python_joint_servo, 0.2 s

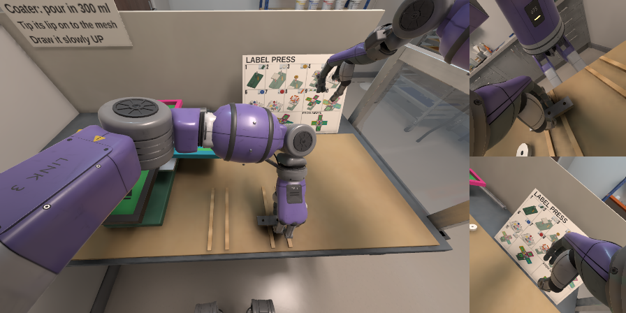R joints 141 59 -109 86 93 -55 14, 618 -304 229, 0 0 -100, 97 25 0, 39, tips 15 20 124, 24 73 125, 6 74 125, -10 40 66. L joints 110 -5 -102 81 119 -82 -99, 315 -125 35, 1 0 -100, 100 0 1, 23, tips 15 -28 124, 24 -65 125, 6 -67 125, -10 -40 66. Torso joints 390. Base. Head -3 50. Camera 176 -3 465, 65 -3 -76, -4 -100 0
right.servo_j([2.469, 1.025, -1.897, 1.506, 1.624, -0.958, 0.240])
right.gripper.move(0.039)
right.move_thumb(0.015, 0.020, 0.124)
right.move_index(0.024, 0.073, 0.125)
right.move_middle(0.006, 0.074, 0.125)
right.move_ring(-0.010, 0.040, 0.066)
left.servo_j([1.917, -0.082, -1.773, 1.413, 2.079, -1.431, -1.733])
left.gripper.move(0.023)
left.move_thumb(0.015, -0.028, 0.124)
left.move_index(0.024, -0.065, 0.125)
left.move_middle(0.006, -0.067, 0.125)
left.move_ring(-0.010, -0.040, 0.066)
torso.move(0.390)
base.move(0.000, 0.000, 0.000)
head.move(-0.044, 0.868)

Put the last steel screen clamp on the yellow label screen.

right.move_thumb(0.015, 0.019, 0.124)
left.servo_j([1.898, -0.080, -1.763, 1.408, 2.058, -1.439, -1.731])
left.gripper.move(0.006)
left.move_index(0.024, -0.064, 0.125)
left.move_middle(0.006, -0.062, 0.125)
left.move_ring(-0.010, -0.040, 0.065)
